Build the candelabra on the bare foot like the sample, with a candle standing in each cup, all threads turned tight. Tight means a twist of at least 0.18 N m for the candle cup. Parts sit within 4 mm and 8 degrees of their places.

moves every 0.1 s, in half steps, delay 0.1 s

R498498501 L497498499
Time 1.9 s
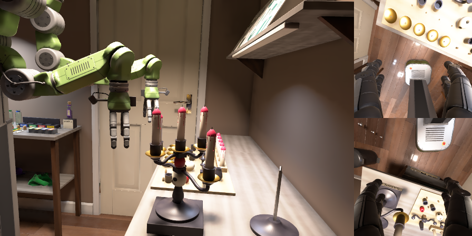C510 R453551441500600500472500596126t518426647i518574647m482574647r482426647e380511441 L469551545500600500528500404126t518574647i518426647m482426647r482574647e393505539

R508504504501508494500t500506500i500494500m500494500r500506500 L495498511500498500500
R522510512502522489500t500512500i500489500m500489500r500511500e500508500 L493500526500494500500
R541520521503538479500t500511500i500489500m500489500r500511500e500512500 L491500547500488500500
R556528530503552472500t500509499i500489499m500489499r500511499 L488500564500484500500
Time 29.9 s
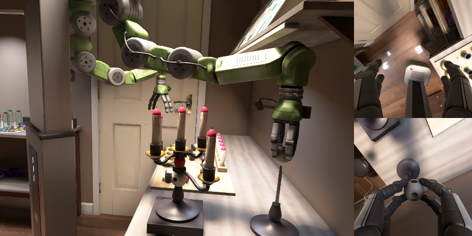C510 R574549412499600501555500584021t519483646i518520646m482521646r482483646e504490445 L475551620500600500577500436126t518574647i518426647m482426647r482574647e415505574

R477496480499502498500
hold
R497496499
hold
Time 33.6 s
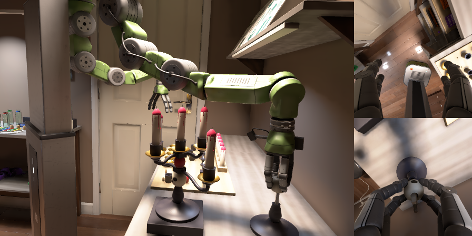C510 R570571406506600502556495583020t518483646i518520646m482520646r482482646e500499443 L475551620500600500577500436126t518574647i518426647m482426647r482574647e415505574

R496524501i502493498m502494499r502508498
R496512501i502493498m502494498r502508497
R497508502t500502499i501497499m501497499r501504499
R497506502t500499500i500499500m500499500r500499500
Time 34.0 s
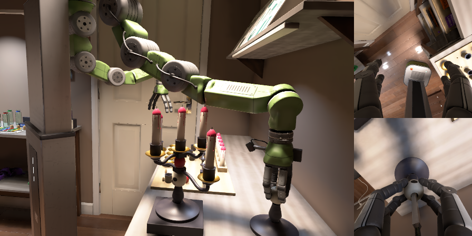C510 R570577406506600502556495583020t518483646i518520646m482520646r482482646e500500442 L475551621500600500577500436126t518574647i518426647m482426647r482574647e415505574

R497504502i500501500m500501500
Rt500498500i500502500m500502500r500498500
R496500501t500498500i500503500m500503500r500498500
Rt500497500i500503500m500503500r500497500
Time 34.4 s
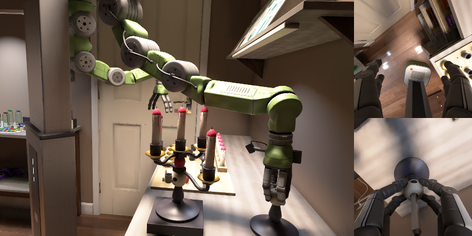C510 R570578406506600501556495583023t519482647i518521646m482521646r482480646e500500442 L475551621500600500577500436126t518574647i518426647m482426647r482574647e415505574

Rt500490500i500509500m500510500r500491500
Rt500489500i500509500m500511500r500490500
Ri500506500m500507500
Ri500503500m500502500
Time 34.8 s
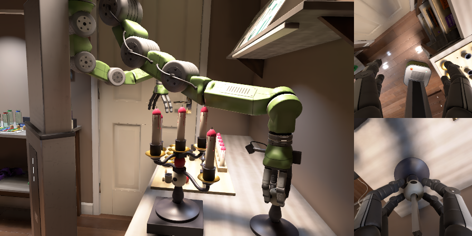C510 R570578406506600501556495583035t519475647i518526646m482527646r482475647e500500442 L475551621500600500577500436126t518574647i518426647m482426647r482574647e415505574

Rm500499500
hold
hold
R497478502500508500500
R493460504500520500500e490506509
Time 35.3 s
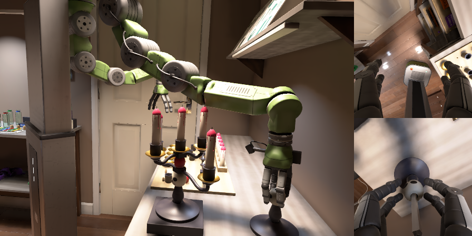C510 R570578406506600501556495582046t519469647i518531646m482531646r482469647e500500442 L475551621500600500577500436126t518574647i518426647m482426647r482574647e415505574

R490448514499540498500e482514517
R483450528499556498500t500499500i500501500r500499500
R474454558499558498500
R464466587499552498500t500499500m500501500
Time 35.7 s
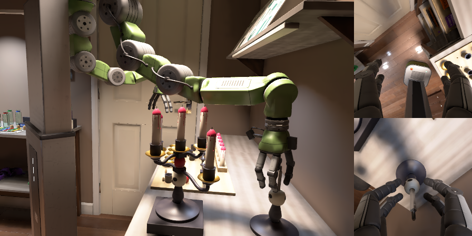C510 R569570409507600499575495566046t519469647i518531646m482531646r482469647e496503446 L475551620500600500577500436126t518574647i518426647m482426647r482574647e415505574

R457478608497544499500
R456484617498538501500t500499500i500501500r500499500
R455488619498532501500
R457492618498528501500t500499500i500502500m500501500r500499500
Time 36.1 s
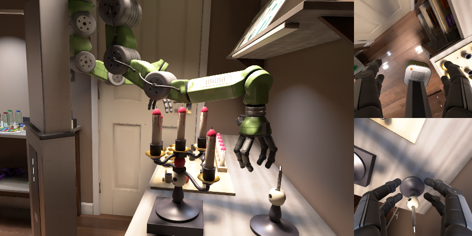C510 R560564431507600494593496536048t519468647i518532646m482532646r482468647e485509459 L475551621500600500577500436126t518574647i518426647m482426647r482574647e415505574

R457496618497524502500
R455498619497522502500t500499500m500502500r500499500
R455502619498520501500m500501500
R455506619498518501500t500499500m500501500r500498500
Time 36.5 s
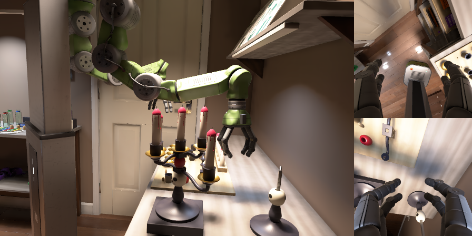C510 R551563455505599490598497519050t519467647i518533646m482533646r482467646e473510469 L475551621500600500577500436126t518574647i518426647m482426647r482574647e415505574

R455510619497514502500r500499500
R455516619497510502500t500499500i500501500m500501500r500499500
R454520618498508501500t500499500r500499500
R454524615498506501500t500498500i500502500m500502500e482506519
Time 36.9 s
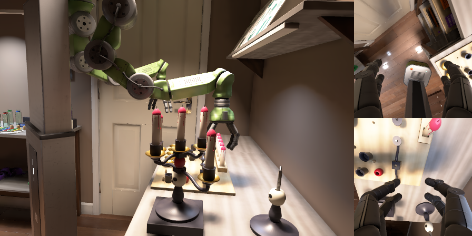C510 R543565479504599486599498510051t519466647i518534646m482534646r482466646e465510475 L475551621500600500577500436126t518574647i518426647m482426647r482574647e415505574

R454530615497502502500t500499500r500499500e490508521
R457534616497500502500t500499500r500499500
R463536617497500502500r500499500
R471536618498504501500t500499500r500499500
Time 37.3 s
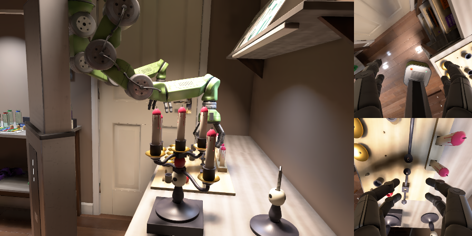C510 R535570499503599483600498508054t519465646i518535646m482535646r482466646e462511480 L475551621500600500577500436126t518574647i518426647m482426647r482574647e415505574

R481534619498508501500r500499500
R490534618498512501500
R501530605498514501500
R508524591501516502500
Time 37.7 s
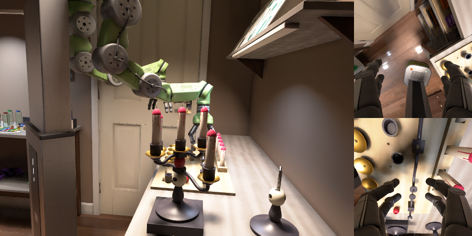C510 R531578526501598480600499501055t519464646i518535646m482535646r482465646e468510489 L475551621500600500577500436126t518574647i518426647m482426647r482574647e415505574

R511516567501514502500
R510510547500510500500
R506504523502506499500
hold
